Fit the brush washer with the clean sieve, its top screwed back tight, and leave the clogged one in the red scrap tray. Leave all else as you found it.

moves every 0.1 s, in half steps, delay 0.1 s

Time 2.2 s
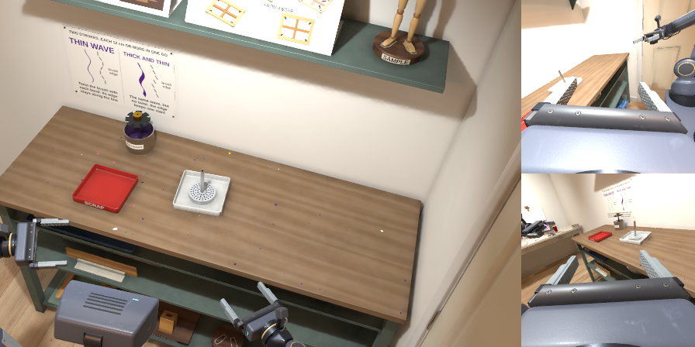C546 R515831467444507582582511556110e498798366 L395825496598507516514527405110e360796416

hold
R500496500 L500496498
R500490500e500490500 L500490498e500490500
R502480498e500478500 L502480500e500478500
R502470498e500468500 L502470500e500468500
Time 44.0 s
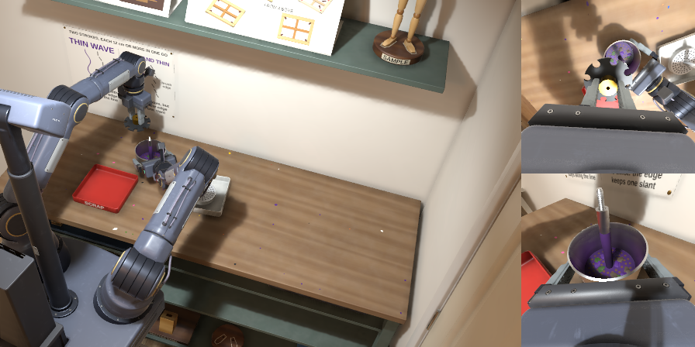C546 R430868628458541581589500546110e481784537 L416826632501600500583499444031e384754560

R517476465498500498500 L397468525500492502500
R517468465495502497500 L403468524500492500500
R512458473491502496500 L411470522500492500500
R507446478486502493500 L416472521500492500500
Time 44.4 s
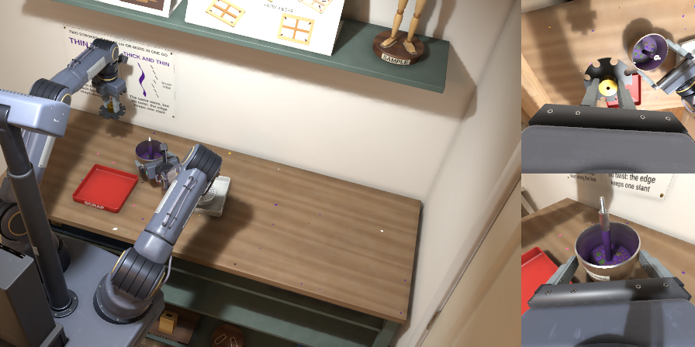C546 R434863622459543580589500545110e482774532 L394819637500600499586500449031e374752562

R503442485482504492500 L440480515
R500446490482504492500 L461486509
R501458494486502493500 L482492502500498502500
R503476495493502495500
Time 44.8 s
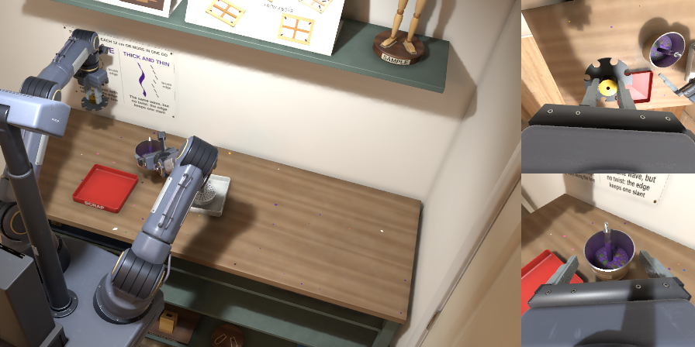C546 R434853619463554576590500543110e480764526 L383816641500600499587499451031e371752563

R501488496
R499496496
hold
R500498500500500500500
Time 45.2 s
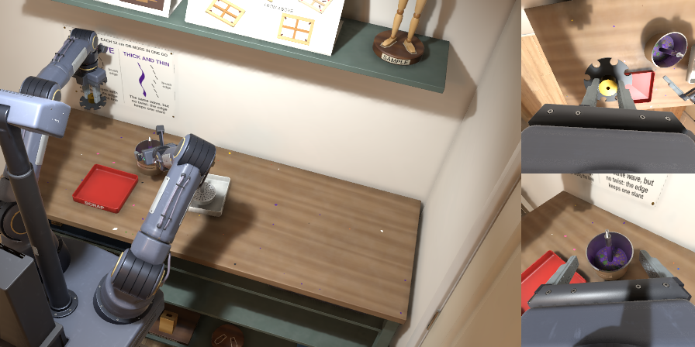C546 R435850619465557574590500543110e479761524 L383816641500600499588500452031e371752563

hold
R500498498
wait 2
R502498498
hold
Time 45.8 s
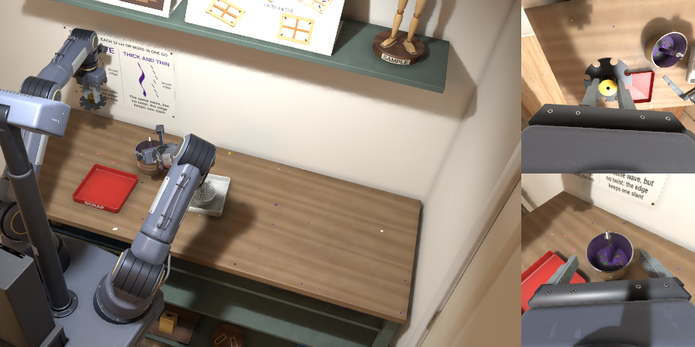C546 R435850619465557574590500543110e479761524 L383816641500600499588500452031e371752563

R502498500
hold
hold
hold
R497502503500500500460
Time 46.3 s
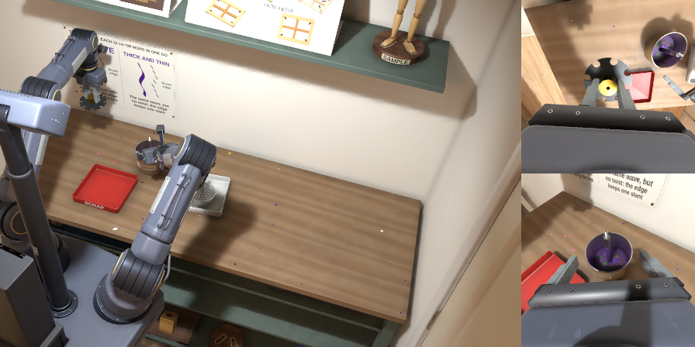C546 R435850619465557574590500543110e479761524 L383816641500600499588500452031e371752563

R492508512500500500460
R485514526500500500460
R482518537
R482518537
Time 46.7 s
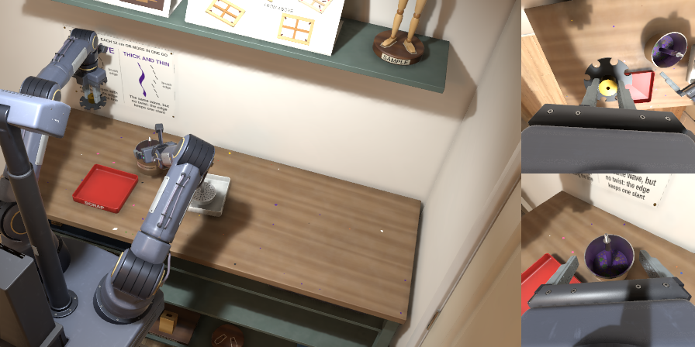C546 R432853625465557574590500543099e477766529 L383816641500600500588500452031e371752563

R485514532500500500460
R487508523500500500460
R491504514500500500466
R497500505
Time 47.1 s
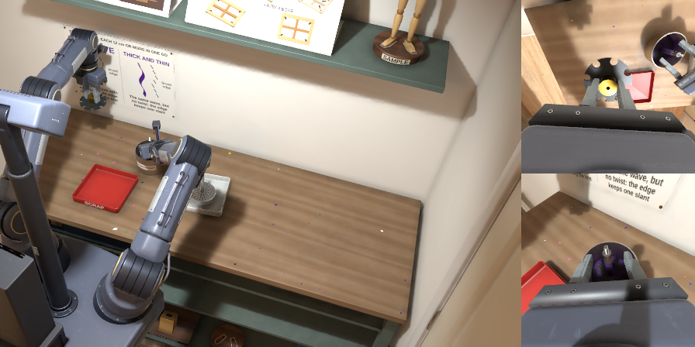C546 R429855630465558574590500543041e475770533 L383816641500600499588500452031e371752563

hold
R502498498
R500498498502500500464
hold
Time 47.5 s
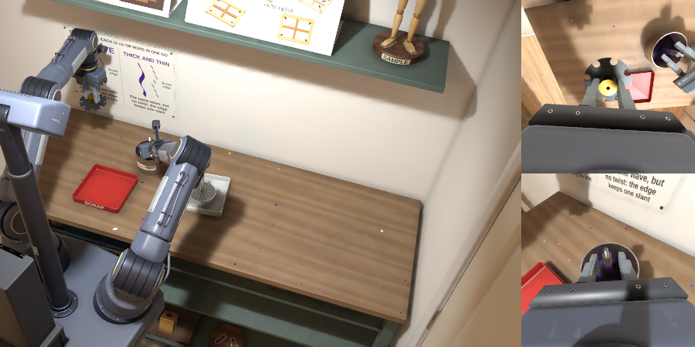C546 R429855631465557574590500543022e475771533 L383816641500600499588500452031e371752563

hold
hold
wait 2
R501492496
R501484496
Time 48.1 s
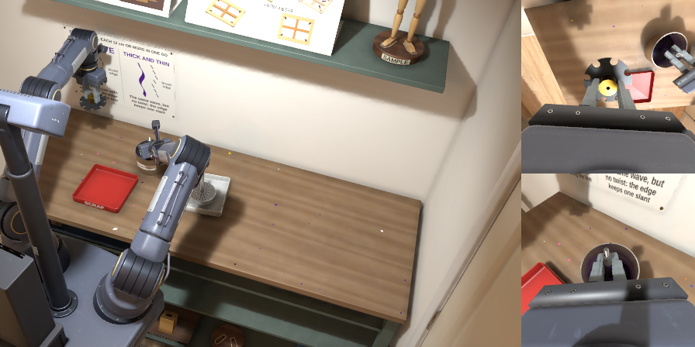C546 R429855631465557574590500543012e475770533 L383816641500600499588500452031e371752563

R500468498
R500452498
R502430498
R500416498
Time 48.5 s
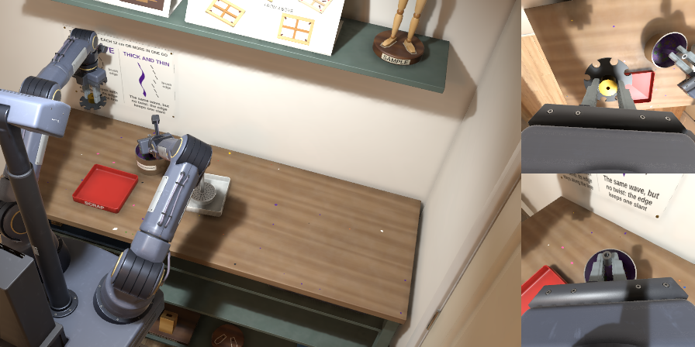C546 R430846631465557574590500543012e477766529 L383816641500600499588500452031e371752563

R500404498
R499400496
R499406494500498500500 L500496498502500500500
R494414491500496500500
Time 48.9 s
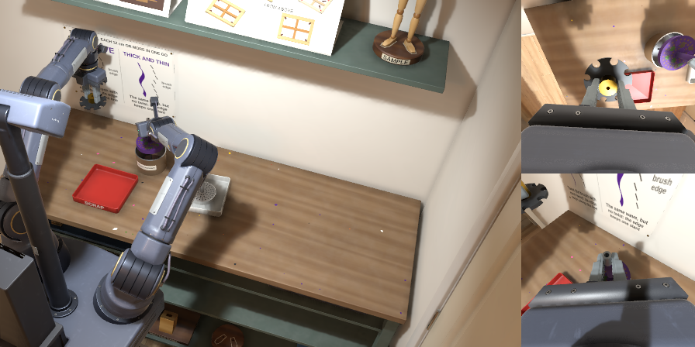C546 R429826631465558574590500543012e481760522 L383816641500600500588500452031e371752563

R481430480500490502500
R468454466500482502500 L501498496
R453478453500472500500
R442496443500466500500
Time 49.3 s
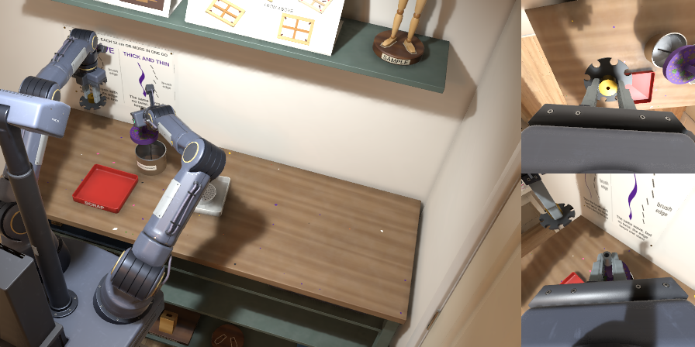C546 R425816626458557570586500551012e485759519 L383816641500600500588500452031e371752563

R437510438500464502500
R439522436500466502500
R441540437500472500500e517528511
R443558439500476500500e505524515
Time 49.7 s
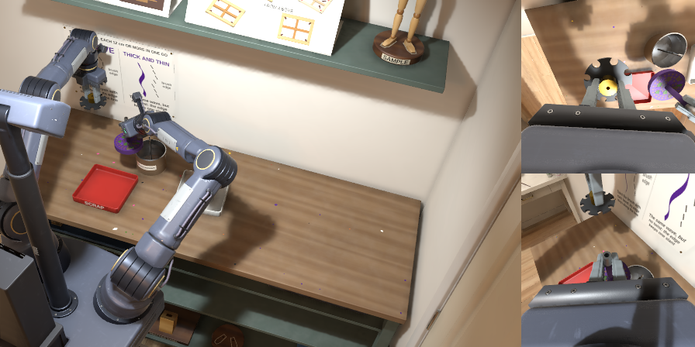C546 R410821612441557557569500572012e493767519 L383816641500600500588500452031e371752563

R444570443500480500500e501528522
R449574446500482500500e499532525
R451570447500484500500
R459562454500486500500
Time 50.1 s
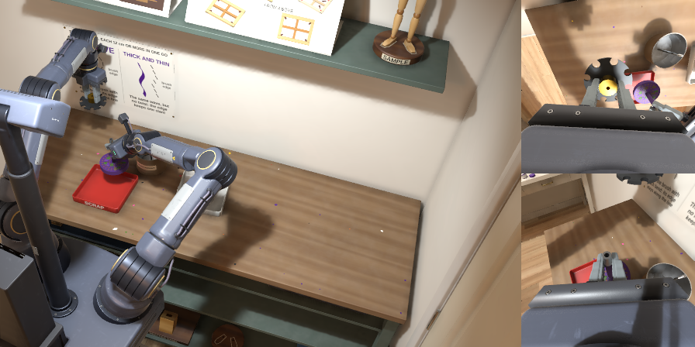C546 R399836601434557548559500581012e492772524 L383816641500600500588500452031e371752563

R470546466500490500500
R481530478500492500500
R491512486
hold
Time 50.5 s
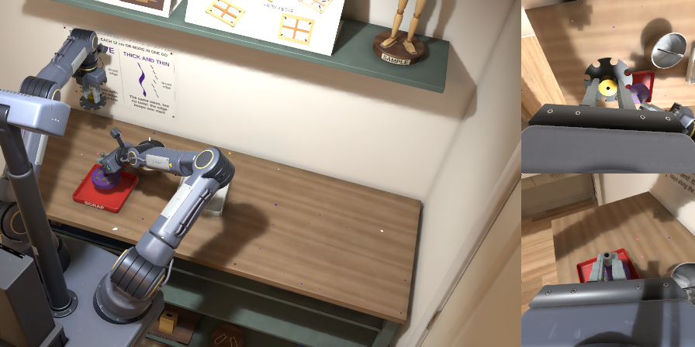C546 R394843596431557544554500584012e491775527 L383816641500600500588500452031e371752563

R500498498
hold
R500500498
R502508498
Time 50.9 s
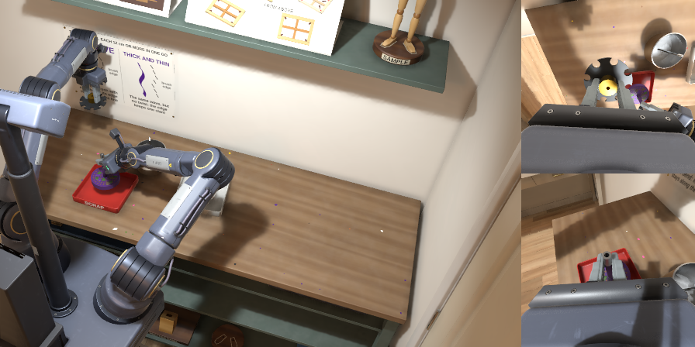C546 R394843596431557544554500584012e491775527 L383816641500600500588500452031e371752563

R502518498
R502532498
R500544498
R499544496
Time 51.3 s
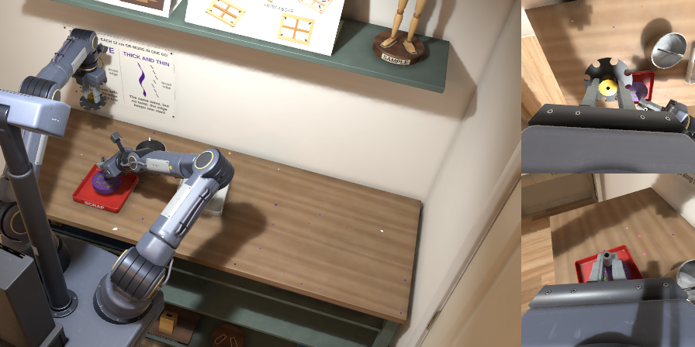C546 R395849596431557544554500584012e491777528 L383816641500600500588500452031e371752563

R501536496
R499522496
R500512498500500500524
hold
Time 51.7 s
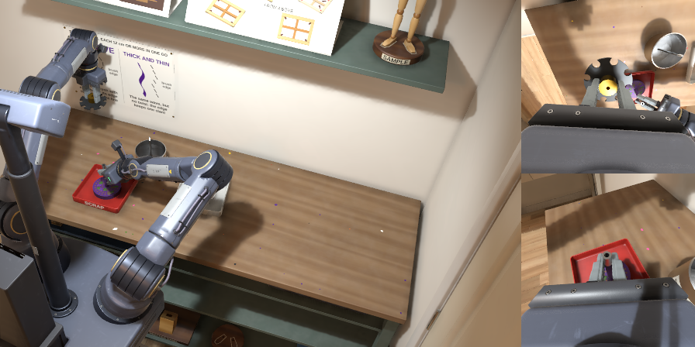C546 R394856596431557544554500584012e490782531 L383816641500600500588500452031e371752563

R502500498
hold
hold
hold
